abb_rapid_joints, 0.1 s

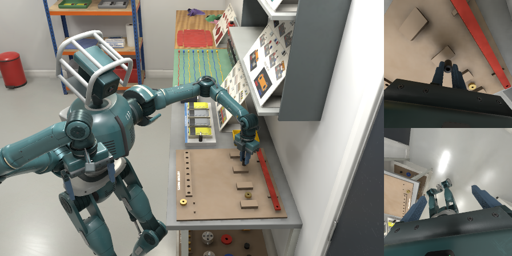R joints 150 58 -111 100 -53 115 -118, 349 -305 402, 0 0 -100, -30 -95 0, 110. L joints 98 66 -106 89 -86 82 97, 475 412 86, 0 0 -100, 97 -25 0, 19. Torso joints 394. Base. Camera 998 -727 1094, -48 67 -56, 81 59 1
T_ROB_R: MoveAbsJ [150.4,57.7,-111.3,99.8,-53.2,114.7,-118.4], vmax, fine, tool0;
T_ROB_R: g_MoveTo 110.0;
T_ROB_L: MoveAbsJ [98.5,66.2,-105.8,88.8,-86.3,81.9,97.3], vmax, fine, tool0;
T_ROB_L: g_MoveTo 18.7;
Set_torso [393.5];
Set_base [0.0,0.0,0.0];

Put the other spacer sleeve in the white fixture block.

T_ROB_R: MoveAbsJ [150.5,57.6,-111.2,99.7,-53.2,114.8,-118.4], vmax, fine, tool0;
T_ROB_L: MoveAbsJ [101.0,77.0,-106.5,98.0,-88.3,83.9,101.0], vmax, fine, tool0;
T_ROB_L: g_MoveTo 0.0;
Set_base [-0.3,-0.1,0.0];
